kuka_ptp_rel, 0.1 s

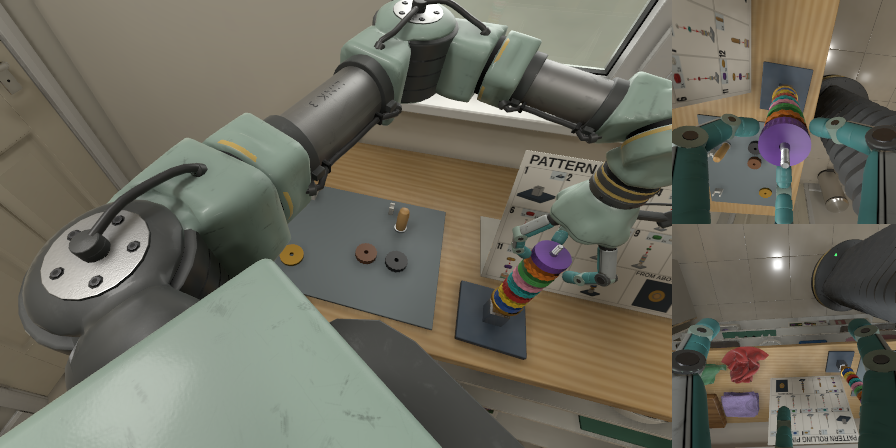R joints -13 128 21 106 -85 102 84, 385 -401 464, 0 0 -100, 0 100 0, 142, tips 0 -82 147, 71 41 147, -71 41 147. L joints 94 17 -95 92 -119 104 -68, 503 30 258, 0 0 -100, -36 -93 -1, 58, tips 0 38 139, 32 -18 139, -32 -18 139. Torso joints 446. Base. Head 48 52. Camera 76 53 694, 40 45 -79, 74 -67 0

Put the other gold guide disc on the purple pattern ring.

L: PTP_REL {A1 1.16, A2 0.14, A3 0.32, A4 0.17, A5 0.73, A6 0.84, A7 -0.40}
L: GRIP(58.7)
